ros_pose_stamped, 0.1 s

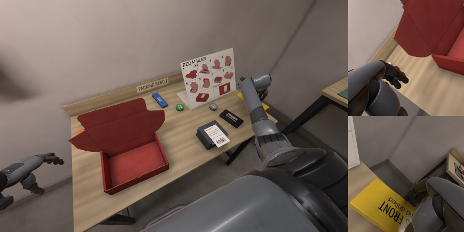R 477 -729 84, -1 0 -100, 21 -98 0, 64, tips 16 8 123, 27 88 125, 6 88 125, -16 88 121. L 433 319 152, 0 1 -100, -90 43 0, 82, tips 16 2 123, 28 -95 125, 6 -96 125, -17 -96 121. Base. Head -24 50. Camera 121 -32 652, 59 -26 -77, -41 -91 0
right_pose: {position: {x: 0.4766, y: -0.7286, z: 0.0842}, orientation: {x: -0.994, y: -0.105, z: 0.004, w: 0.002}}
right_gripper: {position: 0.0638}
right_thumb: {thumb_x: 0.0164, thumb_y: 0.0076, thumb_z: 0.1234}
right_index: {index_x: 0.0273, index_y: 0.0878, index_z: 0.1247}
right_middle: {middle_x: 0.0056, middle_y: 0.0881, middle_z: 0.1247}
right_ring: {ring_x: -0.0163, ring_y: 0.0881, ring_z: 0.1208}
left_pose: {position: {x: 0.4328, y: 0.3191, z: 0.1518}, orientation: {x: -0.533, y: 0.846, z: 0.003, w: 0.004}}
left_gripper: {position: 0.0816}
left_thumb: {thumb_x: 0.0163, thumb_y: 0.0024, thumb_z: 0.1235}
left_index: {index_x: 0.0280, index_y: -0.0954, index_z: 0.1247}
left_middle: {middle_x: 0.0056, middle_y: -0.0960, middle_z: 0.1247}
left_ring: {ring_x: -0.0170, ring_y: -0.0964, ring_z: 0.1208}
base: {forward: 0.0000, left: 0.0000, turn_left: 0.000}
head: {pan: -0.420, tilt: 0.871}

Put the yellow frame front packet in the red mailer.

right_pose: {position: {x: 0.4746, y: -0.7162, z: 0.1066}, orientation: {x: -0.994, y: -0.112, z: 0.004, w: 0.002}}
right_gripper: {position: 0.0493}
right_thumb: {thumb_x: 0.0178, thumb_y: 0.0308, thumb_z: 0.1213}
right_index: {index_x: 0.0264, index_y: 0.0747, index_z: 0.1245}
right_middle: {middle_x: 0.0056, middle_y: 0.0810, middle_z: 0.1243}
right_ring: {ring_x: -0.0163, ring_y: 0.0844, ring_z: 0.1208}
left_pose: {position: {x: 0.4325, y: 0.3194, z: 0.1518}, orientation: {x: -0.533, y: 0.846, z: 0.003, w: 0.004}}
left_thumb: {thumb_x: 0.0171, thumb_y: 0.0023, thumb_z: 0.1235}
left_index: {index_x: 0.0282, index_y: -0.0954, index_z: 0.1247}
left_middle: {middle_x: 0.0056, middle_y: -0.0958, middle_z: 0.1247}
left_ring: {ring_x: -0.0174, ring_y: -0.0962, ring_z: 0.1208}
head: {pan: -0.417, tilt: 0.871}
